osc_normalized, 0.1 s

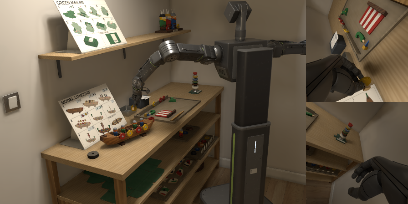R 401 -329 1093, 0 0 -100, 96 26 0, 19, tips 12 24 105, 20 55 105, 5 55 105, -9 34 56, -18 33 50. L 224 638 976, 1 44 -90, -84 49 23, 2, tips 12 -32 104, 20 -46 105, 5 -46 105, -8 -35 47, -18 -35 43. Base. Camera -1558 1026 1574, 92 -26 -30, -29 -96 -4

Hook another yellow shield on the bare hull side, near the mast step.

[0.000, 0.000, 0.000, 0.000, 0.000, 0.000, 0.54, 0.000, 0.000, 0.000, 0.000, 0.000, 0.000, 0.000, 0.000, 0.000, 0.000, 0.000, 0.000, 0.000, 0.000, 0.000, -0.136, 0.115, -0.003, -0.010, -0.049, 0.215, 1.00, 0.000, 0.000, 0.000, 0.000, 0.000, 0.000, 0.000, 0.000, 0.000, 0.000, 0.000, 0.000, 0.000, 0.000, 0.000, 0.000, 0.000, 0.000]
